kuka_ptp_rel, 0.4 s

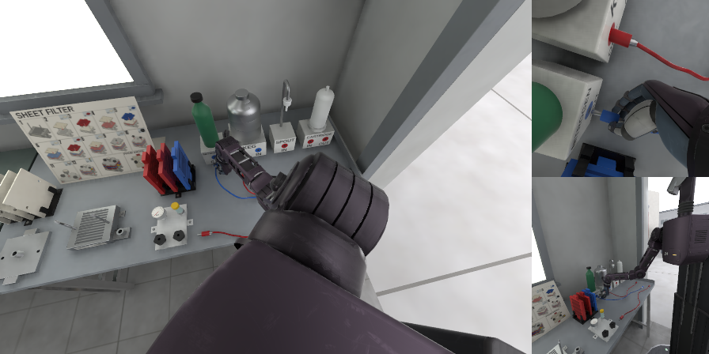R joints 14 19 16 68 20 -69 139, 503 -377 870, 81 17 -56, -52 -25 -82, 11, tips 13 27 104, 20 51 105, 5 50 105, -9 36 47, -18 35 43. Torso joints 854. Base. Head -61 59. Camera 84 -63 1560, 26 -45 -85, -87 -49 0

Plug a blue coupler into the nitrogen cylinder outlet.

PTP_REL {A1 0.15, A2 0.19, A3 0.09, A4 -0.51, A5 0.19, A6 0.23, A7 -0.30}
GRIP(0.3)
